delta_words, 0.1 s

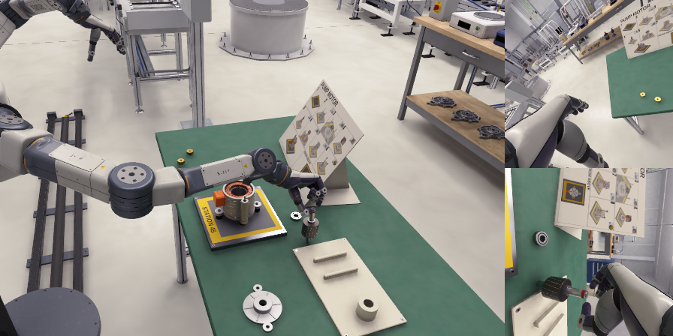R 207 728 877, 54 70 -47, 66 0 75, 15, tips 17 26 106, 17 68 108, 6 43 74, -10 40 66, -21 39 60. L -467 489 1369, 0 100 0, -71 0 -70, 96, tips 15 12 123, 21 -106 124, 4 -106 125, -13 -107 122, -28 -104 102. Camera 1714, 2 56 83, 100 -4 0

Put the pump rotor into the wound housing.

R down 12t500500500i500500500m500501500r500500499l500500500 L right 0
